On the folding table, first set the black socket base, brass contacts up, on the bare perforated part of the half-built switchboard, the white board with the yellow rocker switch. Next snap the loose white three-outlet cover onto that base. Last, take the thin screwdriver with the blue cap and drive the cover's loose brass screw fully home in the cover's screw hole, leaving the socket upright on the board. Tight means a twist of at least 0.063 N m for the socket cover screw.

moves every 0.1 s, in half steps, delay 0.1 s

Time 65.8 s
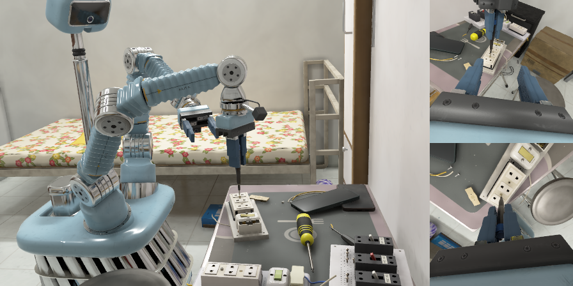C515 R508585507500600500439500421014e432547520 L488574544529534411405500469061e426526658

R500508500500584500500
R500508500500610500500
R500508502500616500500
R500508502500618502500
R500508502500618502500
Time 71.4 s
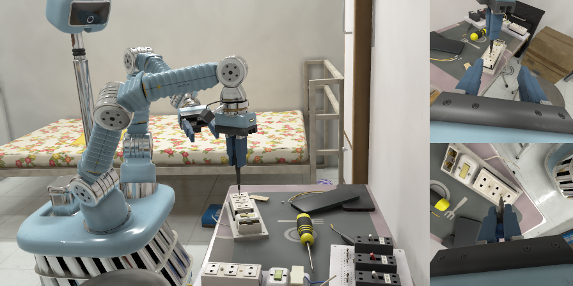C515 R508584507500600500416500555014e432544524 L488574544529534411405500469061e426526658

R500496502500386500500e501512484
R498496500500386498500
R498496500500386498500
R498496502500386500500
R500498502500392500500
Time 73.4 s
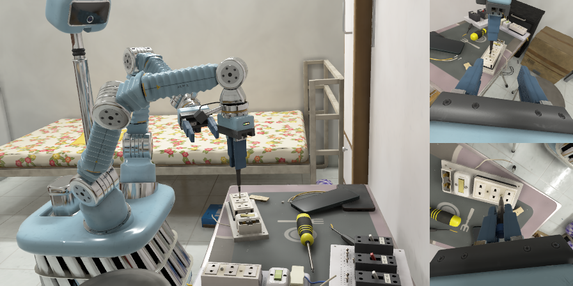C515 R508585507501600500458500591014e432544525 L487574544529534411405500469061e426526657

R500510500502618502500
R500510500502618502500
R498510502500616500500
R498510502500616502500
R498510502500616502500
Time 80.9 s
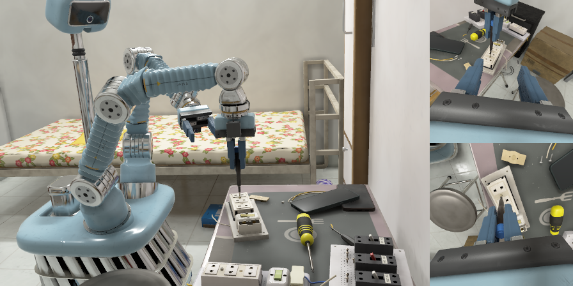C515 R508586507501600500594499467014e432541531 L487574544529534411405500469061e426526657

R500514502500616502500
R500514500502616502500
R500514502502616502500
R498514500500610500500
R500514502500574502500
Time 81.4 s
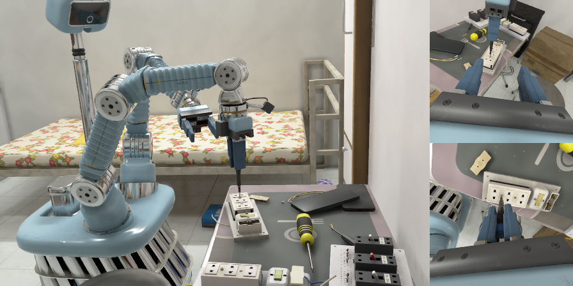C515 R508586507500600500526500403014e433540533 L487574544529534411405500469061e426526657

hold
R500514500
R498514500500504500500
hold
hold
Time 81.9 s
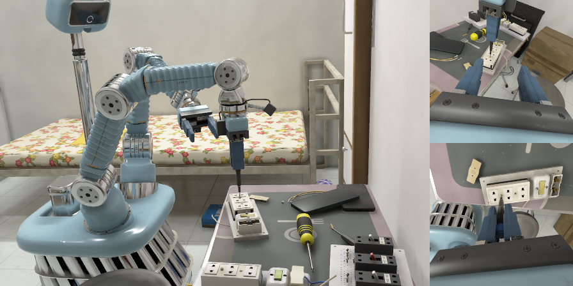C515 R508586507501600500513500401014e433540534 L487574544529534411405500469061e426526657

R500514500
R500510500
R500502500
R500492500
R498480500
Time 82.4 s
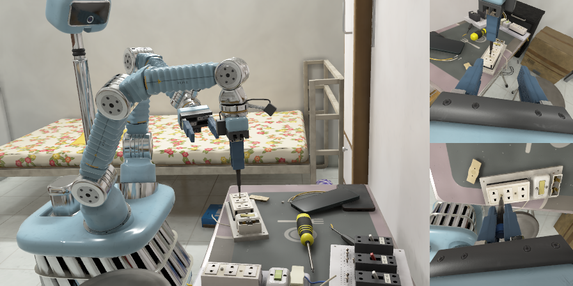C515 R508586507500600500513500401014e433540534 L488574544529534411405500469061e426526657

R498468498500502494500
R500462494501504484500
R503462484499504474500
R501466474499506466500
R499478464500506462500
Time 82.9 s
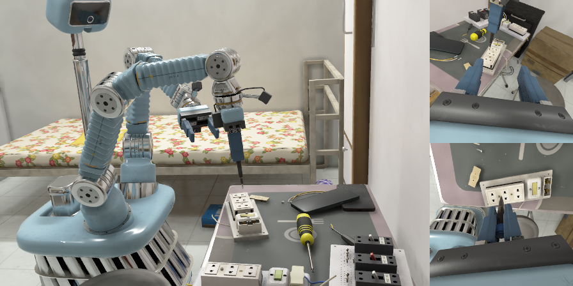C515 R508578504515599500510498400014e427537533 L487574544529534411405500469061e426526658

R496494456500506460500
R494508452500506458500
R490516450500508458500
R490520448500508458500
R490520446498506460500
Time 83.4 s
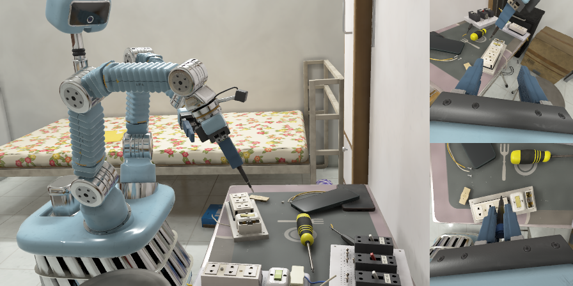C515 R507581492549587498502496400014e409533532 L487574544529534411405500469061e426526658

R490518446498506460500
R490518446500506460500
R488518445500506460500
R488518445500506458500
R486516445500506458500
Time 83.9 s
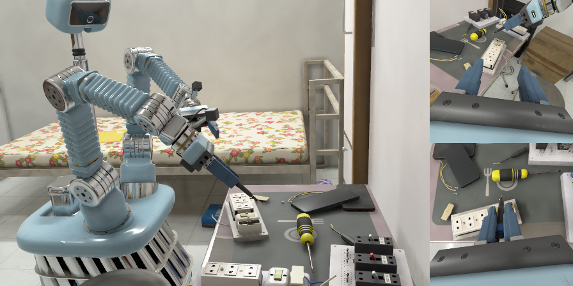C515 R505586479573568494497495400014e401532532 L488574544529534411405500469061e426526658

R486518443500508460500
R488516443498508460500
R488514445498506458500
R486512443498506458500
R486514445498506458500
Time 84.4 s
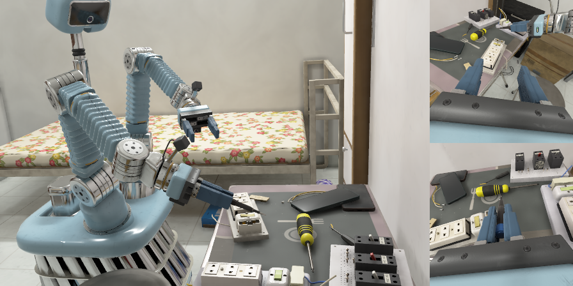C515 R502591465591539489490497401014e402534529 L488574544529534411405500469061e426526658

R488518449500506460500
R490524458499506464500
R493538466499506472500
R499552478
R504560490
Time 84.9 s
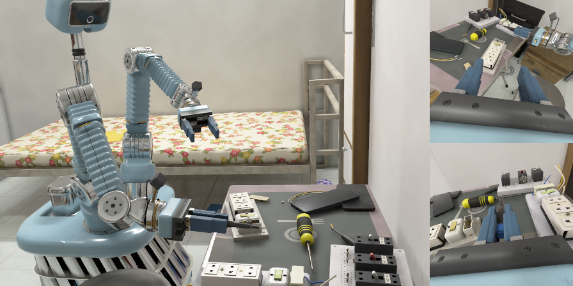C515 R499601453598511484484500401014e413543516 L488574544529534411405500469061e426526658

R506558496e521530467
R504546500e515526475
R502530502
R500516504
R500504502
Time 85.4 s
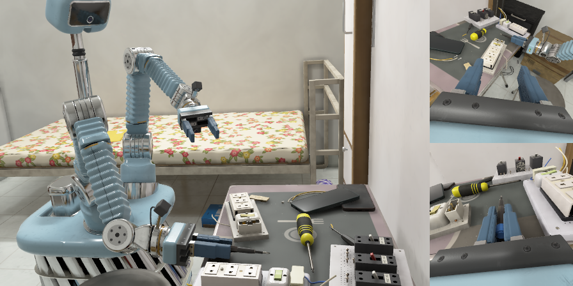C515 R501611453598511484484500401014e416548512 L488574544529534411405500469061e426526658

hold
hold
hold
R498496502500500500510
R498496502500500500509
hold
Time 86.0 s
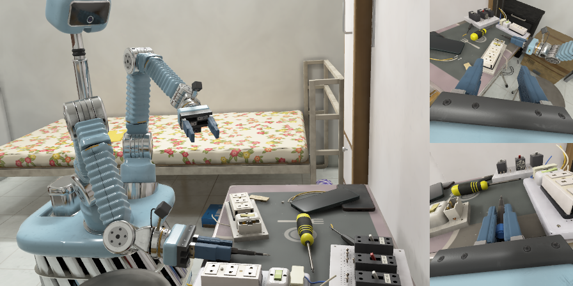C515 R500612453598511484484500401023e416548511 L488574544529534411405500469061e426526658

hold
R492490502500502500503
R480482503500504504500
R460470506502506512509
R440456510503508518500
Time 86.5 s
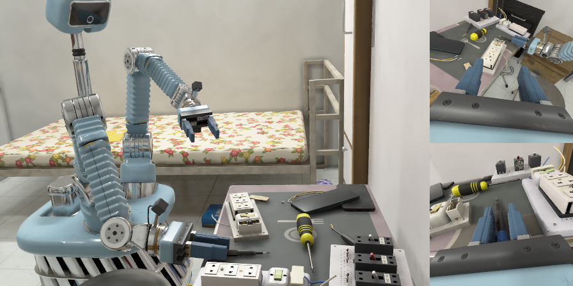C515 R497610453597514482482500402033e413544514 L488574544529534411405500469061e426526658

R425440513505512522516
R425430517507512524500
R427426517507514524517
R433426517505512524500
R443434516505510522507
